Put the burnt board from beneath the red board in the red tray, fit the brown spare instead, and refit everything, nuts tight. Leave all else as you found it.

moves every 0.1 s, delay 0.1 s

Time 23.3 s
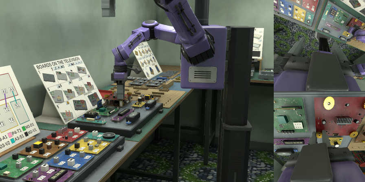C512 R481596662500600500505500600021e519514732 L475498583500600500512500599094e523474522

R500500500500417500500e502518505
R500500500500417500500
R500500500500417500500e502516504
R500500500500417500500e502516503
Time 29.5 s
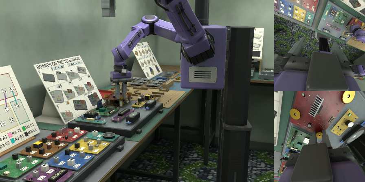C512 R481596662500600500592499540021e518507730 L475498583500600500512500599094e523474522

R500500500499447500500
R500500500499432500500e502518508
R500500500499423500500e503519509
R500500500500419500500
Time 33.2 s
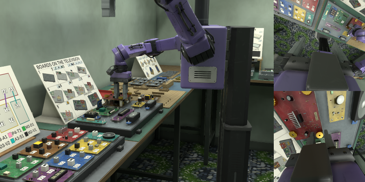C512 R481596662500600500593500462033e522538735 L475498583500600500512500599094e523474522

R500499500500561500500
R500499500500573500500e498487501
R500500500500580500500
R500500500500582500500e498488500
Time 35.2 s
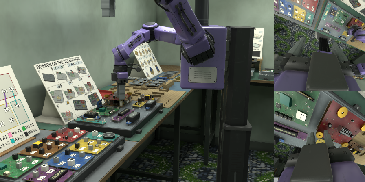C512 R481595662500600500481500598033e519516733 L475497583500600500512500599094e523474522

R500500500500583500500
R500500500500578500500e499483494
R500500500500569500500
R500500500500552500500
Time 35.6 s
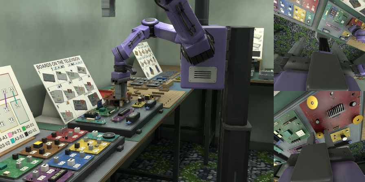C512 R481596662500600500564500577033e518510731 L475498583500600500512500599094e523474522

R500499500500532500500
R500499501500515500467
hold
R501500500
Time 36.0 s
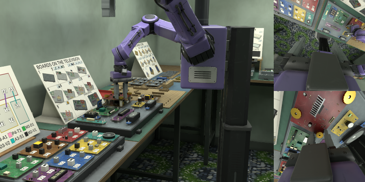C512 R481595662500600500592500540033e518507729 L475498583500600500512500599094e523474522

Re500504502
R500500500500491500500
R500500500500476500500
R500500500500457500500e501512505
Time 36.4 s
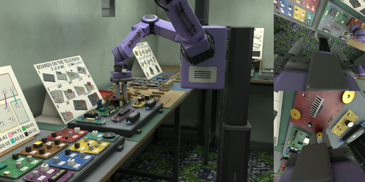C512 R481595662500600500591500540021e518507730 L475498583500600500512500599094e523474522

R500500500500439500500
R500500500500427500500e502518508
R500500500500420500500
R500500500500418500500e501520506
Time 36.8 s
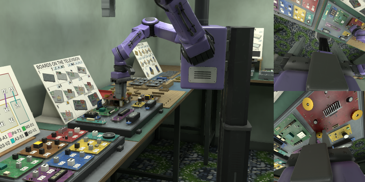C512 R481595662500600500557500582021e518511731 L475498583500600500512500599094e523474522

R500500500500417500500
R500500500500417500500e502520506
R500500500500417500500
R500500500500417500500e503519506
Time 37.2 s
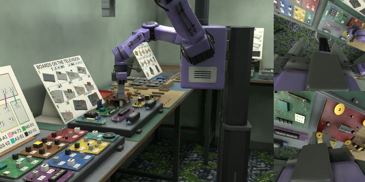C512 R481595662500600500471500596021e519517733 L475498583500600500512500599094e523474522

R500500500500417500500
R500500500500417500500e503518505
R500500500500417500500
R500500500500418500500e503517503
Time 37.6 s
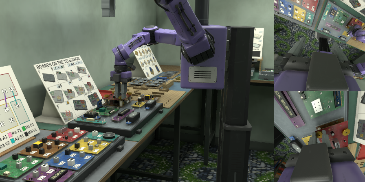C512 R481595662500600500407500537021e520522734 L475498583500600500512500599094e523474522

R500500500500418500500
R500500500500417500500e502518501
R500500500500417500500
R500500500500417500500e502515501
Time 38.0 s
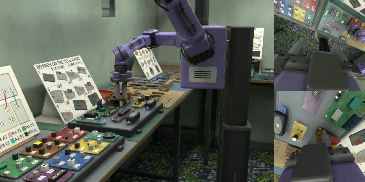C512 R481595662500600500413500451021e520527735 L475498583500600500512500599094e523474522

R500500500500417500500
R500500500500417500500e502515500
R500500500500417500500
R500500500500417500500e502517499
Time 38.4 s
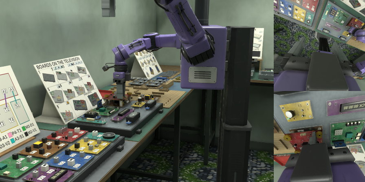C512 R482595662500600500484500401021e521531736 L475497583500600500512500599094e523474522

R500500500500417500500
R500500500500422500500e502515499
R500500500500431500500
R500500500500448500500
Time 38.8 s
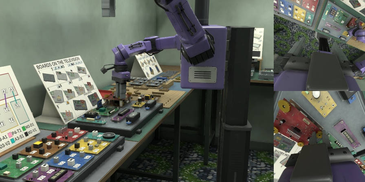C512 R482595662500600500566500425021e522536736 L475498583500600500512500599094e523474522

R500500500500468500500
hold
hold
hold
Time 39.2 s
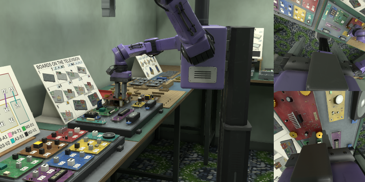C512 R481595662500600500593500462021e522538735 L475497583500600500512500599094e523474522

hold
R500500500500500500512
hold
R500500500500503500500
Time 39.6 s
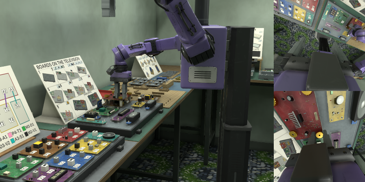C512 R481595662500600500593500463033e522538735 L475498583500600500512500599094e523474522

R500500500500516500500e500501500
R500500500500532500500
R500500500500552500500
R500500500500567500500e498489500
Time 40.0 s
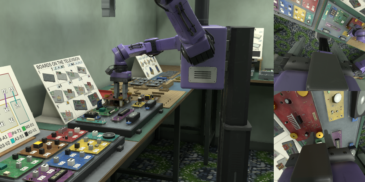C512 R481595662500600500588500452033e522537735 L475498583500600500512500599094e523474522

R500500500500577500500
R500500500500581500500e498487500
R500500500500583500500e498487500
R500500500500583500500
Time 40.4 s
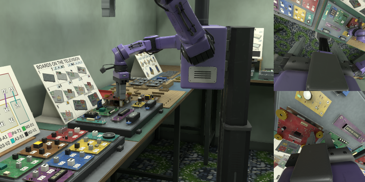C512 R481595662500600500530500405033e521533736 L475498583500600500512500599094e523474522

R500500500500583500500e498488499
R500499500501583500500
R500499500501583500500e497487498
R500499500500583500500
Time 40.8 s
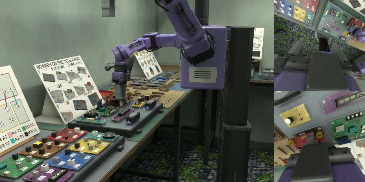C512 R481595662500600500444500417033e521529735 L475497583500600500512500599094e523474522

R500500500500583500500e498485498
R501500500500583500500e498485498
R501500500500583500500
R500500500500583500500e498486497
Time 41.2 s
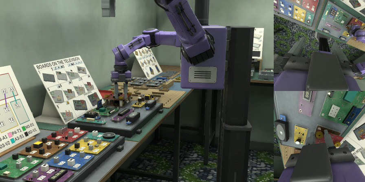C512 R481595662500600500400500492033e520524735 L475498583500600500512500599094e523474522

R500500500500583500500
R500500500500583500500e499485498
R500499500500583500500
R500499500500583500500e499483497
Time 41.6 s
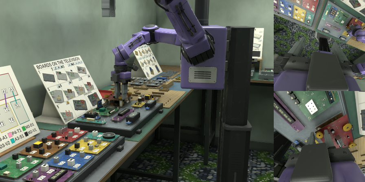C512 R481595662500600500432500573033e519519734 L475498583500600500512500599094e523474522

R500500500500583500500
R500500500500583500500e499484496
R500500500500582500500
R500499500499581500500e500484495
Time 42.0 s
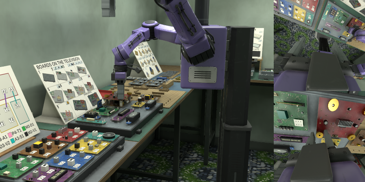C512 R481595662500600500514500599033e518514732 L475498583500600500512500599094e523474522

R500500500500573500500
R500500500500562500500e500487496
R500500500500542500500
R500499500500523500467
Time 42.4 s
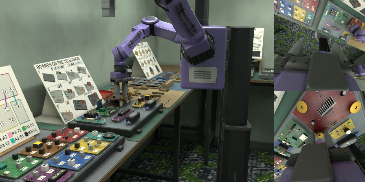C512 R481595662500600500582500557033e518508730 L475498583500600500512500599094e523474522

hold
hold
hold
R500499500500497500500
